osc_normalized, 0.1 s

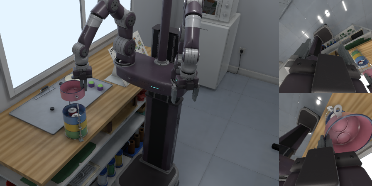R 369 -241 306, 0 1 -100, 68 -74 -1, 7. L 270 283 387, 1 0 -100, 71 -71 0, 94. Base. Camera 1352 652 1174, -72 -41 -56, -51 86 4

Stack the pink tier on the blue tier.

[-0.001, -0.001, -0.022, -0.003, -0.007, 0.007, 0.99, 0.000, 0.000, 0.000, 0.000, 0.000, 0.000, -1.00, 0.000, 0.000, 0.000]
